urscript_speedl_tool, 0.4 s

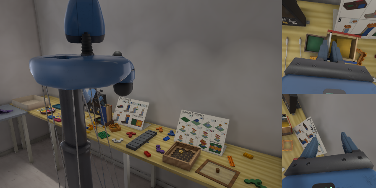R -176 246 1856, 12 59 79, 58 -69 43, 70. L -419 666 1991, 36 84 40, 74 0 -67, 15. Base. Camera 881, 0 26 96, 100 1 0

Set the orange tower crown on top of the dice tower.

speedl(in_tool([0.000, 0.000, 0.000, 0.00, 0.00, 0.00]), a=5) # right
rq_move(66) # right
speedl(in_tool([0.049, 0.035, -0.080, -0.02, 0.03, 0.04]), a=5) # left
rq_move(170) # left
set_base([0.000, 0.000, 0.000])
